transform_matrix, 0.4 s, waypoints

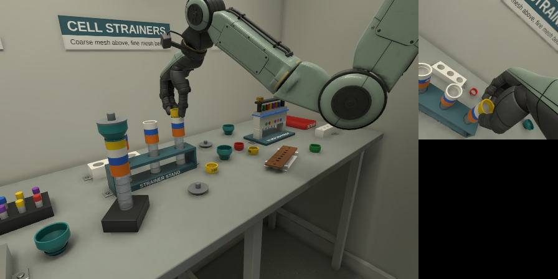R 476 404 187, 1 0 -100, 90 43 1, 29, tips 20 32 148, 31 80 150, 7 80 150, -13 51 67. Base. Camera -181 452 320, 92 -20 -33, -22 -98 -3
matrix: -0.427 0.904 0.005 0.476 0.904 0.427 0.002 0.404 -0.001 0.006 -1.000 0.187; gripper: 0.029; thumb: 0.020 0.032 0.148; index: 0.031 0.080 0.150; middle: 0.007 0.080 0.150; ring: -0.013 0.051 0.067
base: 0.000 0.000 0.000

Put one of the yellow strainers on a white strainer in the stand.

matrix: -0.427 0.904 0.006 0.476 0.904 0.427 0.002 0.404 -0.001 0.006 -1.000 0.181; gripper: 0.014; thumb: 0.020 0.037 0.147; index: 0.031 0.077 0.150; middle: 0.007 0.078 0.149; ring: -0.013 0.051 0.068
